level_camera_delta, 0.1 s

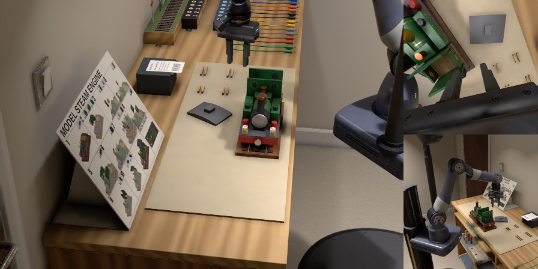R 104 873 1769, 1 100 0, -91 1 42, 38. Base. Camera 1904, 0 54 84, 100 0 0

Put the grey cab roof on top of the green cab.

R463536494500513501498 B500500500
